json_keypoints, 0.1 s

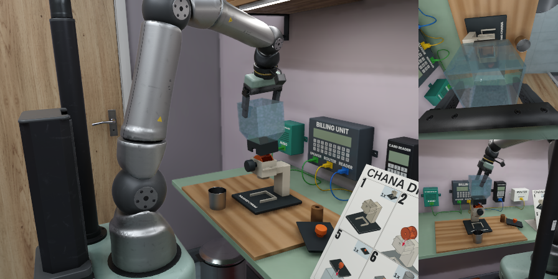R 481 217 327, 8 35 -93, -100 0 -9, 96. Camera -105 -712 505, 39 89 -24, 91 -41 -3
{"arm": {"points": [470.5, 175.8, 439.3, 538.3, 217.4, 332.5, 423.0, 217.3, 322.0]}}

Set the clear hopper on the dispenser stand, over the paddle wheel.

{"arm": {"points": [470.4, 176.5, 440.2, 536.2, 217.9, 333.0, 424.6, 218.3, 323.1]}}
